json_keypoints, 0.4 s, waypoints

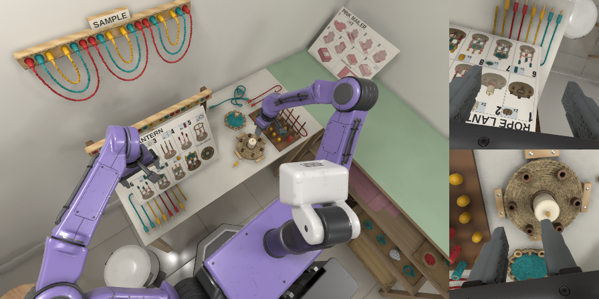R 412 -385 140, 0 0 -100, -5 100 0, 39. L 451 166 366, 0 0 -100, 0 100 0, 94. Base. Camera 121 182 1096, 30 -34 -89, -62 -78 9
{"right": {"points": [411.5, -385.2, 260.2, 413.7, -415.0, 140.2, 410.4, -355.6, 140.1]}, "left": {"points": [451.1, 166.5, 485.6, 451.1, 223.3, 365.5, 451.2, 109.3, 365.7]}, "base": [0.0, 0.0, 0.000]}

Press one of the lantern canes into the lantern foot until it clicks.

{"right": {"points": [409.0, -509.7, 299.3, 408.5, -533.5, 179.3, 409.1, -486.1, 179.3]}, "left": {"points": [451.5, 165.1, 485.8, 451.5, 222.0, 365.7, 451.7, 108.0, 365.8]}}
